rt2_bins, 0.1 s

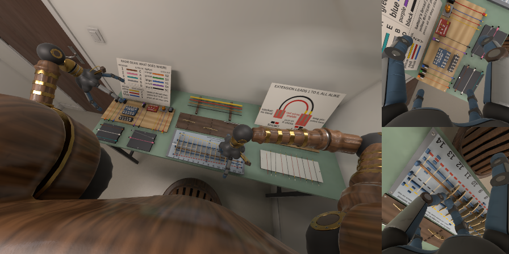R 394 -133 864, -1 0 -100, -3 100 0, 0, tips 0 -9 179, 132 0 168, 0 10 179, -133 0 168. L 520 633 1063, 21 -27 -94, -37 -91 18, 195, tips 0 110 179, 110 0 179, 0 -110 179, -110 0 179. Base. Camera 100 19 1635, 48 13 -87, 25 -97 0

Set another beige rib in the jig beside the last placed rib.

0 128 128 126 128 128 128 255 128 128 128 128 128 128 128 128 128 128 128 128 128 128 128 128 128 128 0 128 128 128 128 128 128 128 128 128 128 128 128 128 128 128
